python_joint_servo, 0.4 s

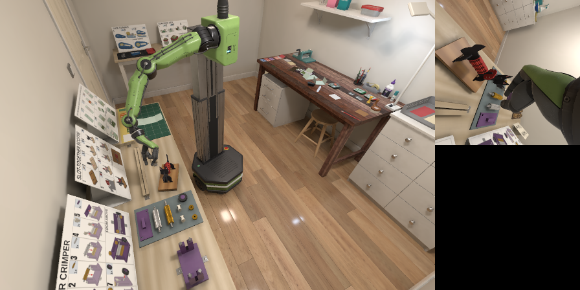R joints -42 76 51 41 12, 305 -707 183, 45 -50 -74, 66 75 -11, 4, tips 16 33 124, 16 60 126, 6 44 74, -10 40 66. Torso joints 877. Base. Camera 1038 -883 940, -55 47 -69, 65 76 0
arm.servo_j([-0.725, 1.327, 0.897, 0.720, 0.207])
arm.gripper.move(0.004)
arm.move_thumb(0.016, 0.033, 0.124)
arm.move_index(0.016, 0.060, 0.126)
arm.move_middle(0.006, 0.044, 0.074)
arm.move_ring(-0.010, 0.040, 0.066)
torso.move(0.877)
base.move(0.000, 0.000, 0.000)

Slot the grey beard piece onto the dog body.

arm.servo_j([-0.790, 1.225, 0.679, 1.208, -0.038])
